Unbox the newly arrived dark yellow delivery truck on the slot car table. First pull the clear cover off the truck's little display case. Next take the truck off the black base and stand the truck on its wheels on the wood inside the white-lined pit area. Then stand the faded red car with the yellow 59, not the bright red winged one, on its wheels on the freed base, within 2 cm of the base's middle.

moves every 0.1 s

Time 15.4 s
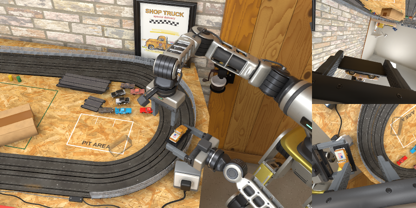C548 R512700418499600500420499559060e539669480 L518715413420500560440500420089e611733330

R534513478
R519524487
R507530495
R501525500
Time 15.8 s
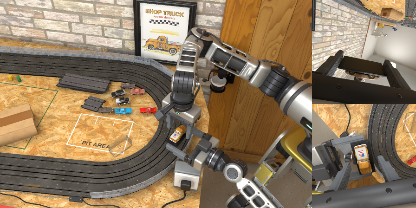C548 R521709411499600500420499559060e538671480 L518715413420500560440500420089e611733330

R500516500
R500507500
R499503500
hold
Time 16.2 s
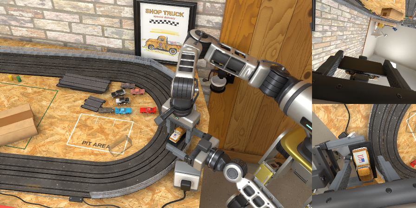C548 R521714412500600500420500560060e538673480 L518715413420500560440500420089e611733330

R500500500
R500500500500500500476
hold
R500500500
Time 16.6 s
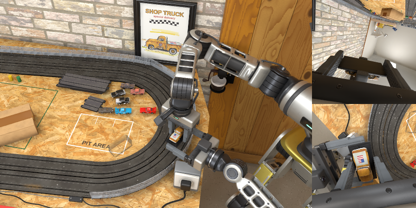C548 R521714412500600500420500560043e538673480 L518715413420500560440500420089e611733330

hold
hold
R500500500500500500491
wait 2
L500500500500500500521
hold
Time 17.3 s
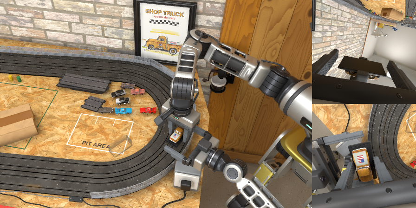C548 R521714412500600500420500560043e538673480 L518715413420500560440500420110e611733330

hold
hold
R499500501 L502500498
R495501503 L506500495
R490503508 L514499490
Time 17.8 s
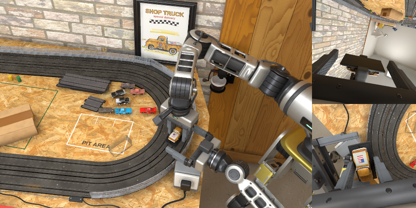C548 R519714412500600500420500560043e538673481 L520715412420500560440500420110e612733329

R484506513 L523498483
R480511519500499500500 L530492478
R476518525500497500500 L533484475
R475526531500495500500e507511520 L533480476
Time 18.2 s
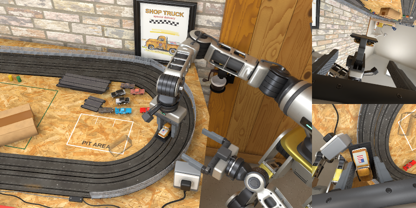C548 R510720422500600500418500557043e539677486 L533710402420500560440500420110e620734319

R477532535500493500500 L530479478
R479534536500491500500 L523482483
R479536537500489501500 L515488490
R479536536500489501500 L508494495
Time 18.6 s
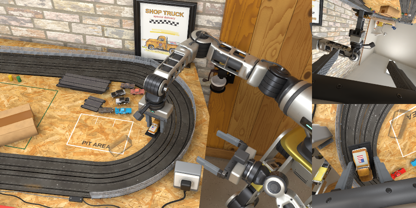C548 R501735437500600500411500545043e543684495 L542704396420500560440500420110e627730310

R479537536500489500500 L503497498
R479537536500489500500
R479536536500489501500
R480535536500489501500
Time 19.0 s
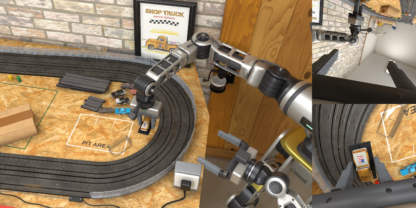C548 R492751453500600500404500530043e546689500 L542704396420500560440500420110e627730309

R481536535500490500500
R483536529500493500500
R488535521500495501500
R493531512
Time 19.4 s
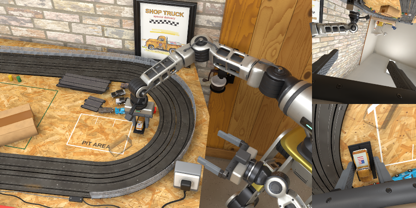C548 R486767465500600500402500520043e546693500 L542704396420500560440500420110e627730309

R496525506
R498518502
R500511500500500500500e497500497
R500505500e497498497
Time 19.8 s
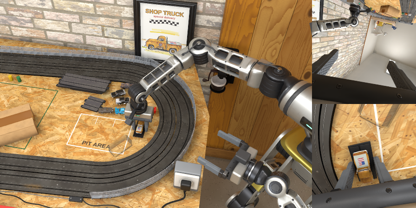C548 R485774466500600500402500520043e545695499 L542704396420500560440500420110e627730309

R500502500
R500501500500500500510
R500501500500500500509
hold
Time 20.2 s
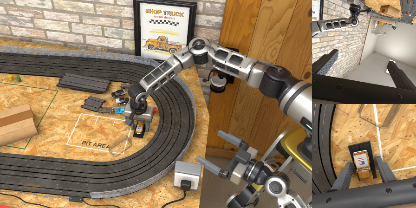C548 R485774465500600500402500520052e545694498 L542704396420500560440500420110e627730309

hold
R500499500
R500497500
R500494500
R500493500
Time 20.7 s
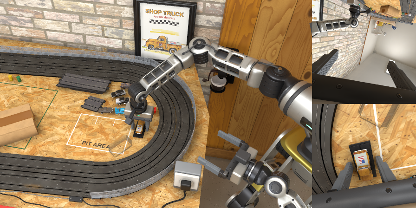C548 R485772466500600500402500520052e545694499 L542704396420500560440500420110e627730309

R500495500
hold
hold
hold
R501500502500501500488
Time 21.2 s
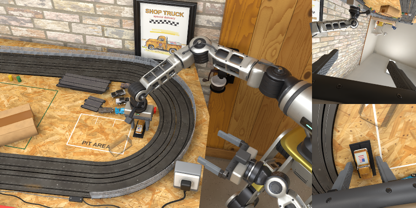C548 R485771466500600500402500520052e545694499 L542704396420500560440500420110e627730309

R501500504
hold
hold
R500500501500500500480
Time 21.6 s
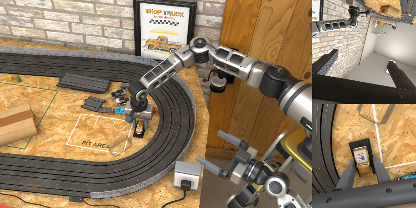C548 R485771467500600500402500521040e546694500 L542704396420500560440500420110e627730309

hold
hold
hold
R500499500500500500494
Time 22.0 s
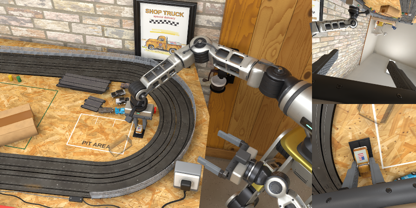C548 R485771467500600500402500520024e546694500 L542704396420500560440500420110e627730309

R500494500
R498489499
R488485498501500500500
R475484496502500499500
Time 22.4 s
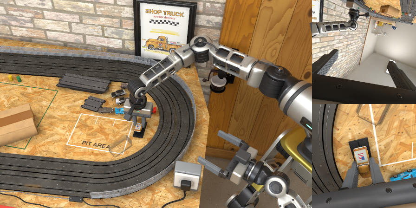C548 R483767467500600500402500521024e545693499 L542704396420500560440500420110e627730309

R465490495503500499500
R460499495504499499500
R467511496
R478520497503499501500
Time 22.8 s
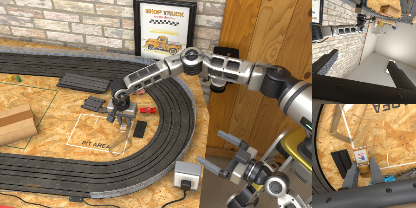C548 R469766465502600504402501520024e535695481 L542704396420500560440500420110e627730309

R489521499
R496514500
R499507500500500500500
R500503500500500500524
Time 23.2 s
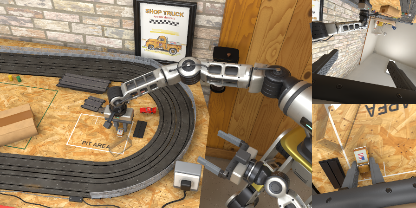C548 R466773464501600506402500519024e533699475 L542704396420500560440500420110e627730309

hold
hold
hold
hold
hold
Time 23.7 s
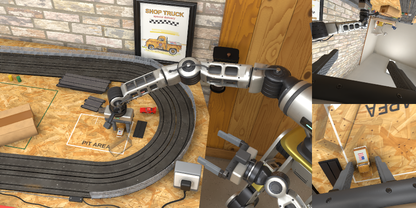C548 R466773464501600506402500519048e533699475 L542704396420500560440500420110e627730309

R500494500
R501487501500501500500
R502476506500504500500
R503469513499509500500
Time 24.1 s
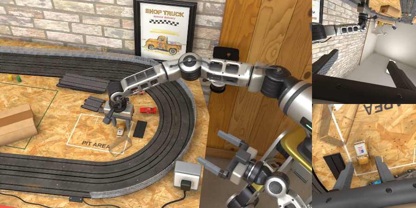C548 R466765466501600506403500524048e534696478 L542704396420500560440500420110e627730309

R506472525499518500500
R509482534499526501500
R511492539499529501500
R511498539499530501500
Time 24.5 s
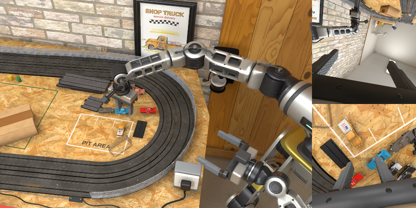C548 R470759481502600504419499558048e539692489 L542704396420500560440500420110e627730309

R510500538499530501500
R509501537499529501500
R509501536499529501500
R509501536500529500500
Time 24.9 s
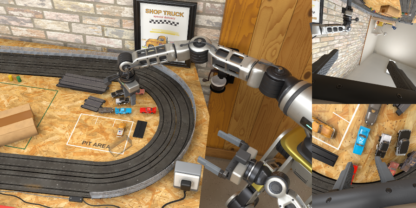C548 R474759497501600502451499587048e544693498 L542704396420500560440500420110e627730309

R510501538500529500500
R510501539499529501500
R510501540499527502500 L500500500
R510501537500523501500
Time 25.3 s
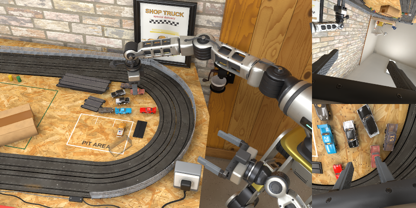C548 R479759513500600500491500600048e549694504 L542704396420500560440500420110e627730309

R507501528500516500500
R504501517500509500500
R502500508500504500500
hold
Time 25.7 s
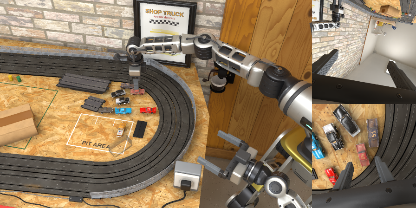C548 R480760520500600500504500600048e550694505 L542704396420500560440500420110e627730309

hold
hold
R501506499500498500492
R502512498500497500489
R501519498
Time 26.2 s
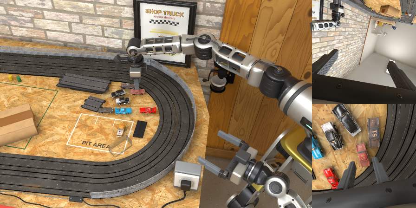C548 R481762520500600500502500600037e550695505 L542704396420500560440500420110e627730309

R501524499500499500500
R500521499
R500514500e496501496
R500507500
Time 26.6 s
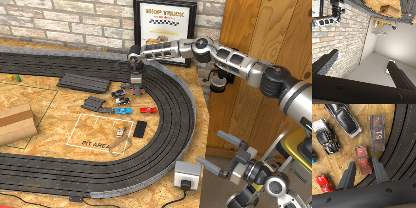C548 R481771519500600500501500600037e549697503 L542704396420500560440500420110e627730309

R499502500500500501482
R500501500
R500500500500500500500
hold
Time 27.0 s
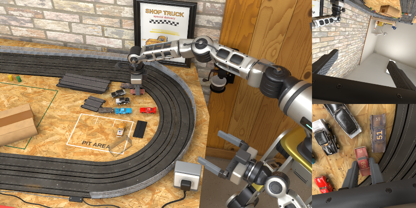C548 R481771519500600500501500600024e549696503 L542704396420500560440500420110e627730309

R500499500500500500494
R500494500
R500486498500499500500
R501474491500492500500
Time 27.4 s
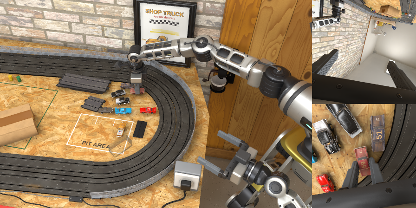C548 R481768519500600500500500600024e550695504 L542704396420500560440500420110e627730309

R502468481500484500500
R503476467500477500500
R504489456500471499500
R504496452500469499500
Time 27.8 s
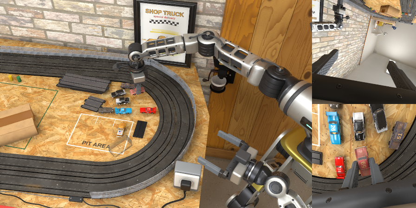C548 R482759506500600500468500595024e553693508 L542704396420500560440500420110e627730309

R505499453500469500500
R504500454499468500500
R504501454499468499500
R504500453500468499500
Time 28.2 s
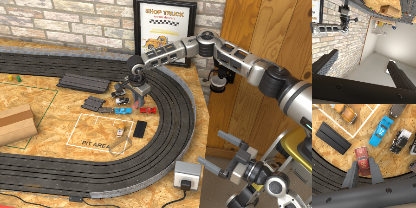C548 R484758486500600500428500569024e552693507 L542704396420500560440500420110e627730309

R504501453500469500500
R504508458499470500500e490497487
R503516466499472500500e490499487
R502518480500480500500e493501491
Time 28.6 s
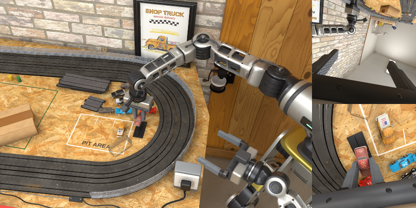C548 R485762468500600500405500531024e547692502 L542704396420500560440500420110e627730309

R501516492500489500500e496502495
R500509499
hold
R500500500500500500500
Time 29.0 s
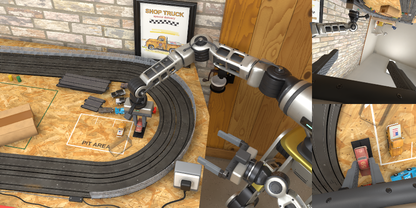C548 R485766466500600500402500521024e546692500 L542704396420500560440500420110e627730309

hold
R500501500
R500504500
R500507500
R500507501
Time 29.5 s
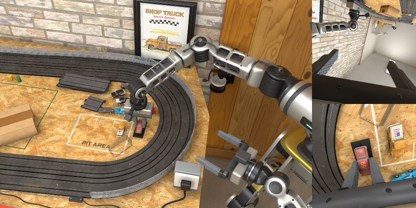C548 R485768466500600500402500521024e546693500 L542704396420500560440500420110e627730309

R500506501
R500504500
R500502500500500500516
hold
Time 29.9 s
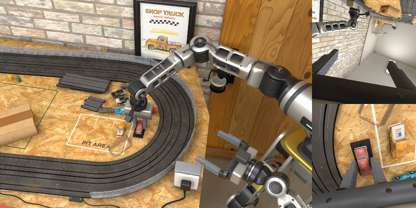C548 R485770466500600500402500521040e546693499 L542704396420500560440500420110e627730309

hold
hold
R500498500
R500493500
R500485499500500500510
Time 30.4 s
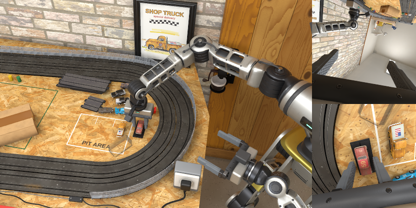C548 R485768466500600500402500521040e546693500 L542704396420500560440500420110e627730309

R504472499
R509460499500500500508
R519458498
R526464498
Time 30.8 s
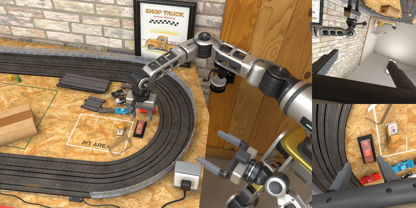C548 R490754465500600500402500521058e550691505 L542704396420500560440500420110e627730309

R522475498
R514485499
R507493499
R502498500500500500503
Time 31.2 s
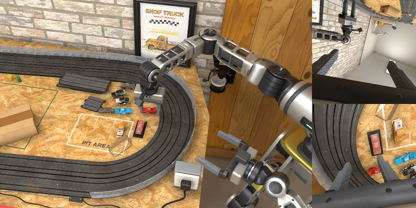C548 R496746465500600500402500521058e554691509 L542704396420500560440500420110e627730309

hold
hold
hold
hold
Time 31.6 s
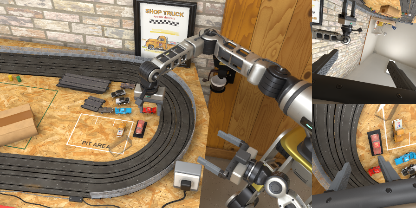C548 R496746465500600500402500521061e554691509 L542704396420500560440500420110e627730309

hold
hold
hold
hold
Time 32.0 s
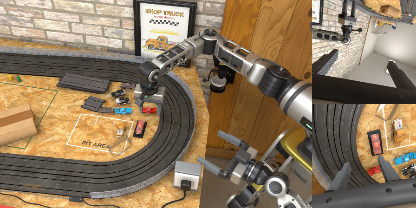C548 R496746465500600500402500521061e554691509 L542704396420500560440500420110e627730309

done
